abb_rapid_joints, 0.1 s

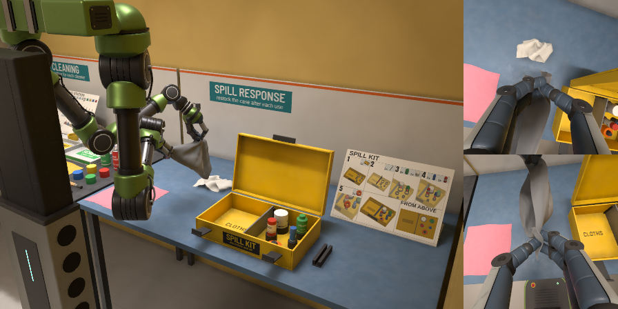R joints -32 -18 135 17 -64 107, 437 -23 1127, 67 0 -74, 0 -100 0, 0, tips 0 -7 146, 12 3 147, -12 2 147. L joints -20 23 94 28 -78 116, 650 -25 1133, 38 0 -93, 16 -99 7, 0, tips 0 7 144, 12 0 145, -12 -3 146. Torso joints 798. Base. Camera -700 -1067 1736, 78 50 -38, 54 -84 -1
T_ROB_R: MoveAbsJ [-32.3,-18.3,135.1,17.0,-63.9,106.6], vmax, fine, tool0;
T_ROB_R: g_MoveTo 0.0;
T_ROB_R: Set_thumb [0.0,-7.1,145.6];
T_ROB_R: Set_index [11.5,2.8,147.5];
T_ROB_R: Set_middle [-11.5,1.5,146.8];
T_ROB_L: MoveAbsJ [-20.3,23.4,94.3,28.0,-77.9,116.1], vmax, fine, tool0;
T_ROB_L: g_MoveTo 0.0;
T_ROB_L: Set_thumb [0.0,7.5,143.7];
T_ROB_L: Set_index [11.5,-0.1,144.6];
T_ROB_L: Set_middle [-11.5,-2.7,146.5];
Set_torso [797.5];
Set_base [0.0,0.0,0.0];

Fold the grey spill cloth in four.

T_ROB_R: MoveAbsJ [-32.4,-18.3,135.2,16.9,-63.9,106.6], vmax, fine, tool0;
T_ROB_R: Set_thumb [0.0,15.3,132.9];
T_ROB_R: Set_index [11.5,-16.2,137.3];
T_ROB_R: Set_middle [-11.5,-16.7,136.9];
T_ROB_L: Set_thumb [0.0,-9.5,134.9];
T_ROB_L: Set_index [11.5,11.4,138.2];
T_ROB_L: Set_middle [-11.5,13.4,138.2];
Set_base [0.1,0.2,0.0];
